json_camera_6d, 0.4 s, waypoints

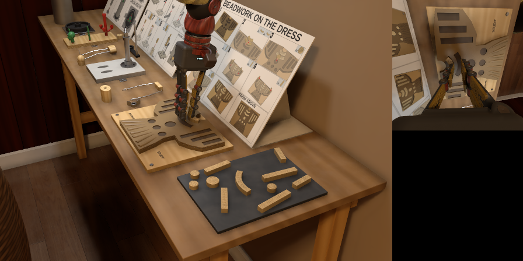R -25 -53 1099, -15 88 45, -88 9 -46, 19. Camera 579, 0 -86 -52
{"arm": {"position": [-0.025, -0.053, 1.099], "rotation": [0.446, 0.469, -0.762, -0.883, 0.090, -0.461], "gripper": 0.019}}

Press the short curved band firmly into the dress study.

{"arm": {"position": [-0.025, -0.048, 1.102], "rotation": [0.446, 0.469, -0.762, -0.882, 0.089, -0.462], "gripper": 0.019}}
